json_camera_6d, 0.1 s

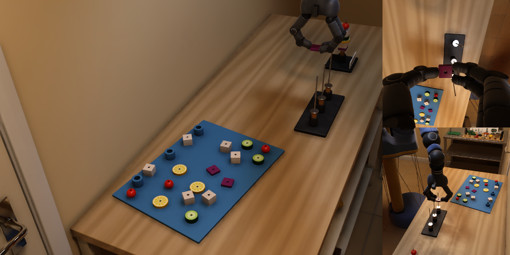R 382 -241 1454, 8 81 58, 88 22 -43, 26, tips 0 -26 158, 15 21 160, -15 23 160. Base. Camera 897, -8 -81 -58
{"arm": {"position": [0.382, -0.241, 1.454], "rotation": [0.474, -0.540, 0.695, 0.877, 0.222, -0.426], "gripper": 0.026, "thumb": [0.000, -0.026, 0.158], "index": [0.015, 0.021, 0.160], "middle": [-0.015, 0.023, 0.160]}, "base": [0.000, 0.000, 0.000]}

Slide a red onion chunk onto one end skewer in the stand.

{"arm": {"position": [0.415, -0.254, 1.467], "rotation": [0.474, -0.542, 0.694, 0.877, 0.220, -0.427], "gripper": 0.011, "thumb": [0.000, -0.024, 0.157], "index": [0.015, 0.018, 0.159], "middle": [-0.015, 0.021, 0.159]}, "base": [0.000, 0.000, 0.000]}
